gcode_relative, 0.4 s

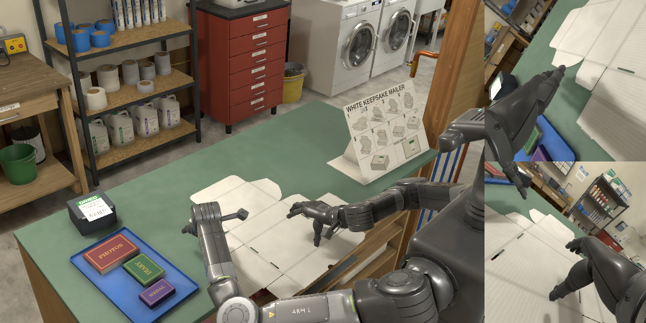R 460 -14 926, 36 0 -93, 93 0 36, 96, tips 15 -13 123, 21 106 124, 4 106 125, -13 107 122, -28 103 103. L 597 254 908, -8 4 -100, -89 45 9, 28, tips 56 -104 74, 26 -140 101, 4 -154 102, -18 -146 97, -39 -120 89. Base. Camera -196 867 1869, 61 -58 -54, -68 -73 1

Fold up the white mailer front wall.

T1 G91 G1 X-3.9 Y12.4 Z-33.9 A-0.3 B-1.6 C0.0 S96.0
T2 G91 G1 X32.3 Y6.2 Z-26.8 A-0.7 B-1.1 C-7.7 S28.8
